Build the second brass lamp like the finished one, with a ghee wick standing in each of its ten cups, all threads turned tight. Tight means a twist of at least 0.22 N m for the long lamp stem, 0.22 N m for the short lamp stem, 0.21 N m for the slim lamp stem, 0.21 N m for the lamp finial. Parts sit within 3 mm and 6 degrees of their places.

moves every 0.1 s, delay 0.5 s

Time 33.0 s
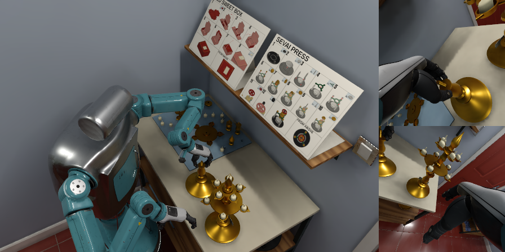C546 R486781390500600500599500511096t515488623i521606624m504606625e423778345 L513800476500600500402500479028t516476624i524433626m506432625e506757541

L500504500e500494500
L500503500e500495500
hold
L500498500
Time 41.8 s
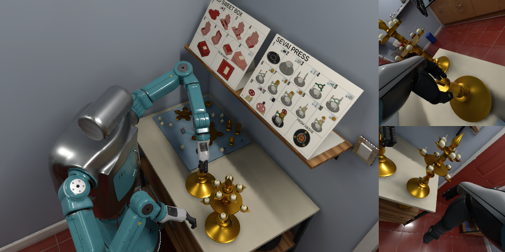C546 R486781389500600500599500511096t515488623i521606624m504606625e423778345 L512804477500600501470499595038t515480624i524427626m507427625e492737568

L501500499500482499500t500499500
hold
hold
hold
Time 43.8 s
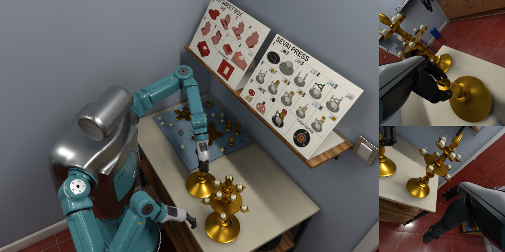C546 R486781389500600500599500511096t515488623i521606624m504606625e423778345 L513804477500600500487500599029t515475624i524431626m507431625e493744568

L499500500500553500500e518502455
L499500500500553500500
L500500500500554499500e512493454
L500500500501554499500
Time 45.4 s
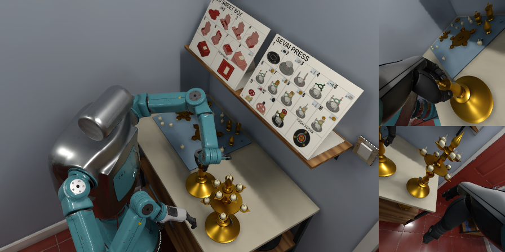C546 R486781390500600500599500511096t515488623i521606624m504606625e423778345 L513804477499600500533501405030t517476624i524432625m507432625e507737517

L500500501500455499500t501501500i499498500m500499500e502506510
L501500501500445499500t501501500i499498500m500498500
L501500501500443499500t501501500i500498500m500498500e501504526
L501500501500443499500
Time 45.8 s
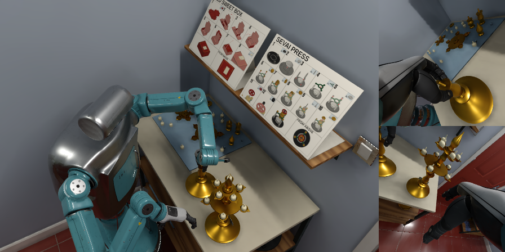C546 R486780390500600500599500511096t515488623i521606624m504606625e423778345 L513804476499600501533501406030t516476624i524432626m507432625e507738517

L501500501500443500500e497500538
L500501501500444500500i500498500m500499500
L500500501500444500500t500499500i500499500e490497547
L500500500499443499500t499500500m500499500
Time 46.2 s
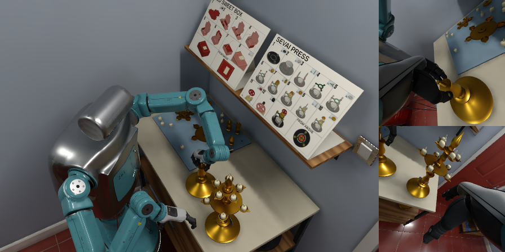C546 R486781389500600500599500511096t515488623i521606624m504606625e423778345 L513804476500600500584500446034t516479624i524430626m507430625e508740524

L501500501499443499500e482492548
L500500501499443500500t499500500
L500500500499445500500
L500500500499451499500e480483527
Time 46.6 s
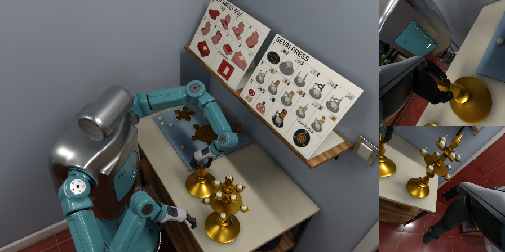C546 R486780390500600500599500511096t515488623i521606624m504606625e423778345 L513804477500600501597500525036t516479624i524428626m507429625e505740541

L499499500499458499500
L499499500499463500500e487470503
L499500500500468500500
L499499500500472500500e493476494
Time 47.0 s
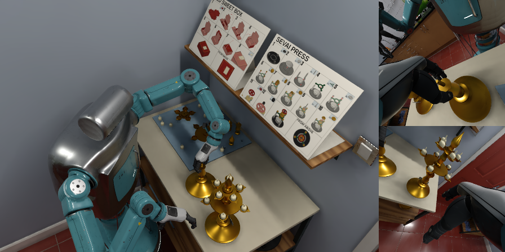C546 R486781390500600500599500511096t515488623i521606624m504606625e423778345 L513804477500600501547499588037t515479624i524427626m507428625e497737560

L498499500500474500500e497495501
L499500500499475500500e501511505
L501500499499481500500
L502499500499490500500
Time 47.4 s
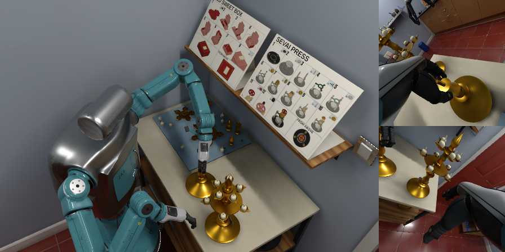C546 R486781390500600500599500511096t515488623i521606624m504606625e423778345 L513804477500600501488499599037t515479624i524427626m507428625e492724562

hold
hold
L500501500
hold
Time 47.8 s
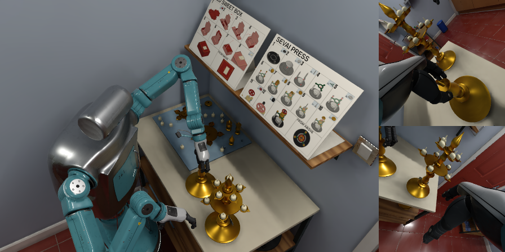C546 R486781390500600500599500511096t515488623i521606624m504606625e423778345 L512804477500600500453500588037t515479624i524427626m507427625e491725563

hold
L500500500500501500500t500496500i500505500m500503500e500502501
L500500500500503500500t500495500i500506500m500505500e500505503
L500500500501505500500t500495500i500507500m500505500e501506502
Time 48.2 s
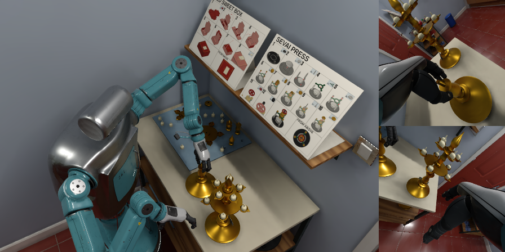C546 R486780390500600500599500511096t515488623i521606624m504606625e423778345 L513804477500600500449500586037t515479624i524427626m507428625e491725563

L500500500501509500500t500498499i499503499m500501499
L500500501500518500500t500493499i499504499m500502499e500505502
L500500501500526500500t500488497i499507498m499504498e502516505
L500500500500529500500t500487497i499508498m499506498e504524507
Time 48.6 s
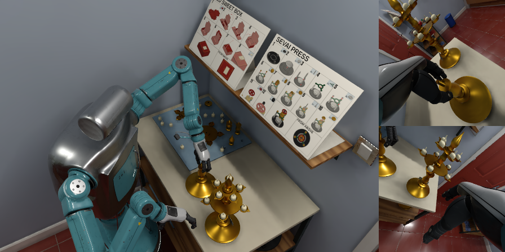C546 R486781390500600500599500511096t515488623i521606624m504606625e423778345 L513804477500600500450500586033t515477624i524430626m507429625e491726564

Re500501500 L500500500500532500500t500487497i499509498m500507498e507531503
L500500500500538500500e511536496
L500500500499543500500e514533488
L500500500499549500500
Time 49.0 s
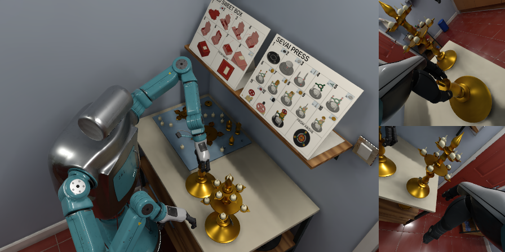C546 R486780389500600500599500511096t515488623i521606624m504606625e423778345 L513804477500600501468499595031t516476624i524431626m507430625e492730565

L500500500500553500500
L500500500500556500500
L500500500500556500500e519504454
L500500500500556500500
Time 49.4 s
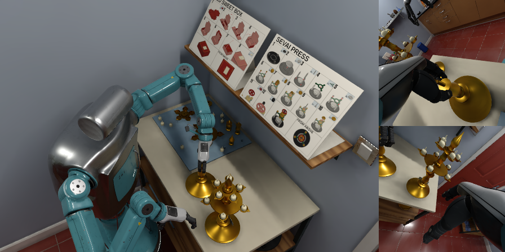C546 R486780390500600500599500511096t515488623i521606624m504606625e423778345 L513804477500600501518499598029t516475624i524431626m507431625e496743564

L499500500501556499500e512494451
L499500500501556499500
L500500500501556499500e504492459
L500500500501556499500e501485463
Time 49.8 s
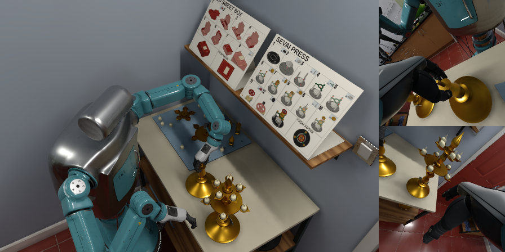C546 R486781390500600500599500511096t515488623i521606624m504606625e423778346 L513804477500600500582501558029t515475624i524432626m507431625e504748548

L500500500501556498500e498476468
L500500500500556499500e497478474
L500500500500555499500e495476482
L500500501501538499500
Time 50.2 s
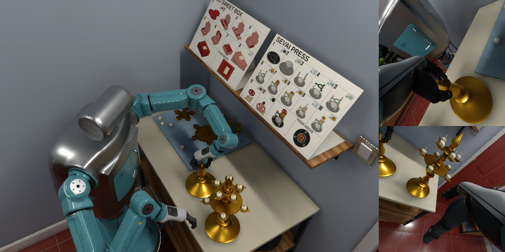C546 R486780390500600500599500511096t515488623i521606624m504606625e423778346 L513804477499600499598501480029t515476624i524432626m507432625e508747529

L500499501501517499500e497488496
L500500501500504499500
Lt498486497m500504499
hold
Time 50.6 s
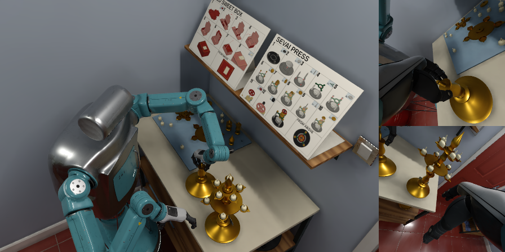C546 R486781390500600500599500511096t515488623i521606624m504606625e423778346 L513804476499600499553500415029t516476624i524432626m507432625e507738518

L500500500500499499500t499492498i499505499m500503499
L500500500500496499500t500499500i500501500m500501500
L500500501500487499500t500501500i500499500m500499500
L501500501500467499500t500501500i500499500m500499500
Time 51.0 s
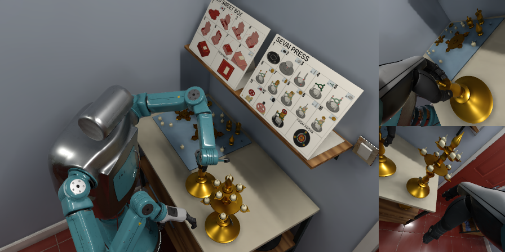C546 R486781390500600500599500511096t515488623i521606624m504606625e423778345 L513804477499600500530500405029t516476624i524432626m507432625e506735517

L501500500500451500500t501502500i500498500m500498500e502506512
L501500501500445500500t501502500i500497500m500497500
L501500501500444500500e501504527
L500500501500444500500i500497500
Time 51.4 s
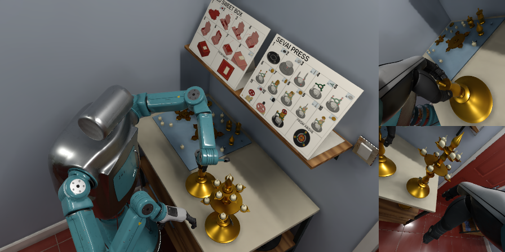C546 R486780390500600500599500511096t515488623i521606624m504606625e423778346 L513804476500600500535500406031t516477625i524431626m507431625e506736517

L500500500500444500500t499500500i499499500e496500540
L500500500500444500500t499499500
L500500501500444500500i500501499e489495547
L500500501500444500500e486500549
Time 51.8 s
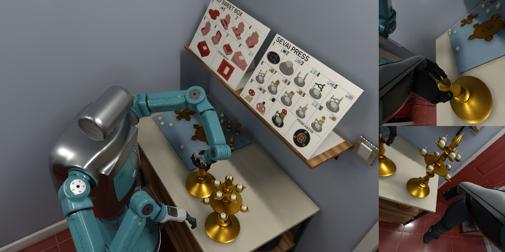C546 R486781389500600500599500511096t515488623i521606624m504606625e423778345 L513804476500600500587500451036t516479625i524428626m507428625e507738525

L500500500499444500500
L500500500499444499500
Re500500499 L500500500499447499500e478486535
L500499500499454499500
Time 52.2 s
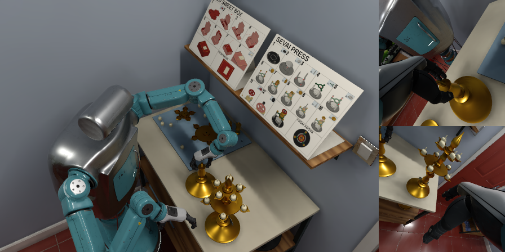C546 R486781390500600500599500511096t515488623i521606624m504606625e423778346 L513804476500600501595500531037t516479625i524427626m507428625e505738542

L500499500500460499500
L499500500500465500500e488467500
L499500500499470500500
L499499500499475500500e493474490
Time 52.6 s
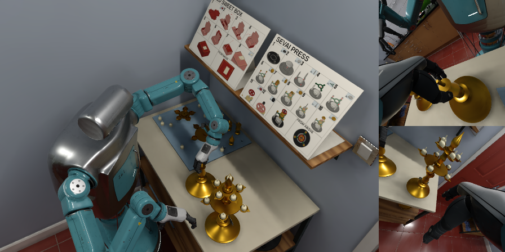C546 R486781390500600500599500511096t515488623i521606624m504606625e423778345 L513804477500600501542499591036t515479625i524428625m507428625e497735560

L498500500500476501500e497492499
L499500500500476501500e501509506
L501499500500482500500
L501500500500491499500
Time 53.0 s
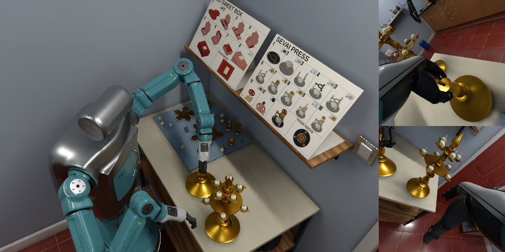C546 R486780390500600500599500511096t515488623i521606624m504606625e423777345 L513804477500600501486499599036t515479625i524428625m507428625e491722561

hold
L500500500
hold
Lt500496500i500502500m499504500
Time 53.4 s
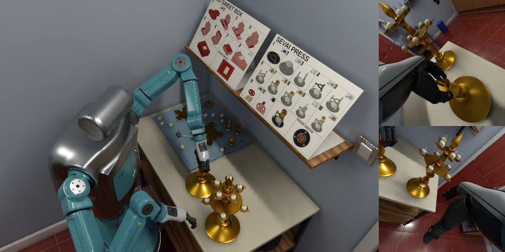C546 R486780390500600500599500511096t515488623i521606624m504606625e423778345 L512804477499600500453499589037t515479625i524428625m507427625e491723562

L501500500500501500500t500494500i500504500m499505500e500504504
L501500500500503500500m500505500e500506505
L500500500500506500500t499500500i500501501m500500499e500505504
L500500500500510500500t500494499i499501500m500502499e500505503
L500501500500518500500t500489497i499504499m500505498e501510505
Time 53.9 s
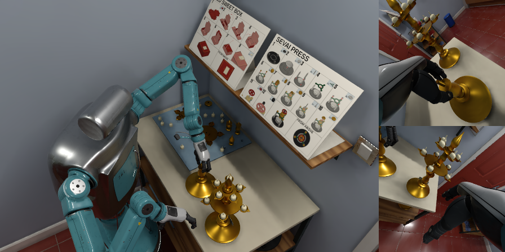C546 R486780390500600500599500511096t515488623i521606624m504606625e423777345 L513804477500600500450500586036t515479625i524428625m507428625e491723562

L500501500500526500500t500485496i499506498m500507498e503520507
L500500500500530500500t500491498i500504499m500505499e505528507
Re501500500 L500500500500533500500e508533503
L500500500500539500500t499490498i499504499e511535496
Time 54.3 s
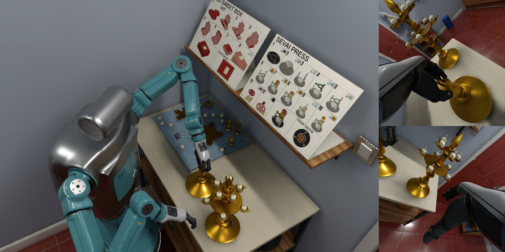C546 R486780390500600500599500511096t515488623i521606624m504606625e423777345 L513804477500600501455500589032t516477625i524430626m506430625e491725564

L500500500500544501500t499489497i499505499m500506498
L500500500500549501500t500487497i499506499
L499500499500553500500t500488497m500507498
L499500500499555500500
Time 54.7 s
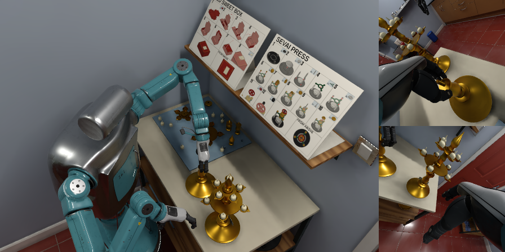C546 R486781390500600500599500511096t515488623i521606624m504606625e423778345 L513804477500600501491499600030t516475624i524430625m506431625e493736566

L499500500500556500500e518504454
L499500500500556499500
L499500500501556499500e511497453
L499500500501556499500e508492453
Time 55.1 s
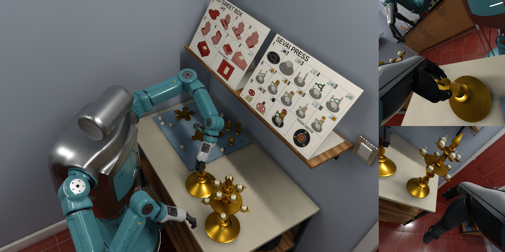C546 R486781390500600500599500511096t515488623i521606624m504606625e423777345 L513804477500600501554500584029t516475624i524430625m506431625e501745556

L500500501501556499500
L500500501501556499500e501487464
L500500501501556499500e498481470
L500500501501556498500e496477476
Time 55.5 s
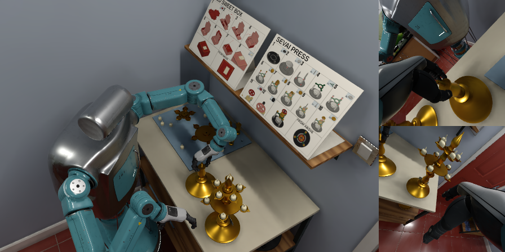C546 R486781389500600500599500511096t515488623i521606624m504606625e423777345 L513804476500600499598501518029t515475624i524431625m506431625e507747537

L500500501501553498500e496481485
L500500501501536499500
hold
L501500501500503499500
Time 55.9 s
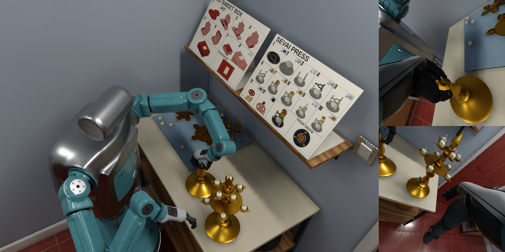C546 R486781390500600500599500511096t515488623i521606624m504606625e423777345 L513804476499600499580500440029t516476624i524431625m506432625e508742521

hold
hold
Lt498488497i500503499m500503499
Lt498492498i500502499m500502499
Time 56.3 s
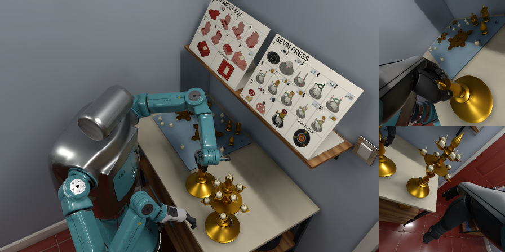C546 R486781389500600500599500511096t515488623i521606624m504606625e423778345 L513804476499600500531501405029t517476624i524431625m506432625e507738517

L500500501500498499500t500497500i500501500m500501500
L500500501500493500500t501500500i499500500m500501500
L500500501500475500500t501501500i500499500m500499500e500500504
L500500500500456500500t501501500i500498500m500498500
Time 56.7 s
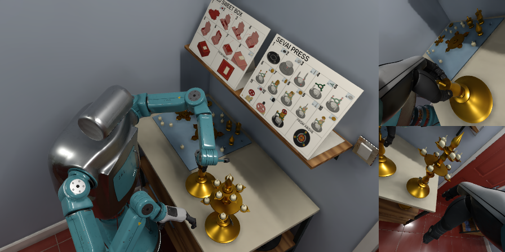C546 R486780390500600500599500511096t515488623i521606624m504606625e423778345 L513804476499600500530500405029t516476624i524431625m506432625e507737517

L501500500500446500500t501501500i500497500m500497500
L501500501500444500500i500498500e501505525
L500500501500444500500m500499500
L500499500500445500500e497500537
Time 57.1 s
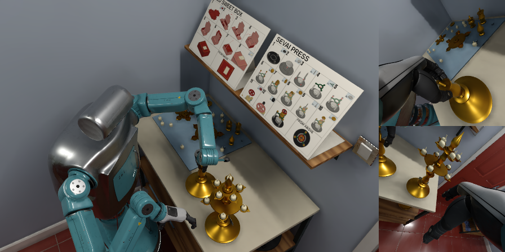C546 R486780390500600500599500511096t515488623i521606624m504606625e423777345 L513804477500600500539500408032t515478625i524430625m506431625e507738518

L500500500500445500500
L500500500499444500500t499500500m500499500e491497546
L500500500499444500500
L500499500499444500500e483492547
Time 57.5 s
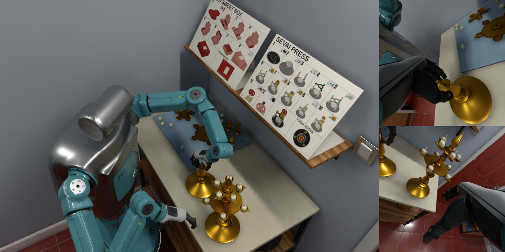C546 R486781390500600500599500511096t515488623i521606624m504606625e423778345 L513804477500600500593500462036t516479625i524428625m506428625e507740527

L500499500499444500500
L499500500499445499500
L499500500499451499500e480484528
L499499500499458500500
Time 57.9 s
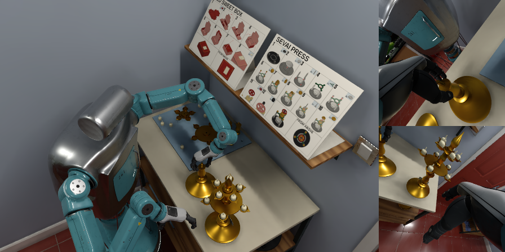C546 R486781390500600500599500511096t515488623i521606624m504606625e423778345 L513804477500600501591499542036t516479625i524428625m506428625e504739546

L499499500500462500500e487467501
L499500500500468500500
L499499500499474500500e492471491
L499500500500477500500e496487496
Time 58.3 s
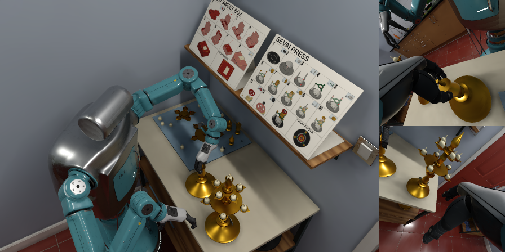C546 R486780390500600500599500511096t515488623i521606624m504606625e423778345 L513804477500600501532499595037t515479625i524428625m506427625e496734561

L499500500500477500500e499503503
L501500499500479500500
L502499499499487500500
L501499500
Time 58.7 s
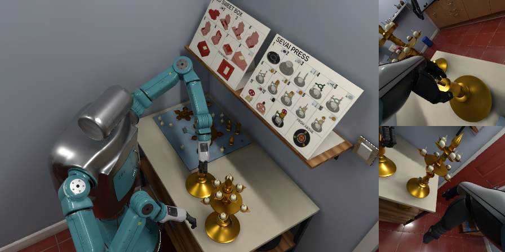C546 R486780389500600500599500511096t515488623i521606624m504606625e423777345 L513804477500600501481499598037t515479625i524428625m506427625e491721560

hold
hold
L500500500500501500500t500498500m500501500e501506503
L500500500500503500500t500494500i500504500m500505500e501508504
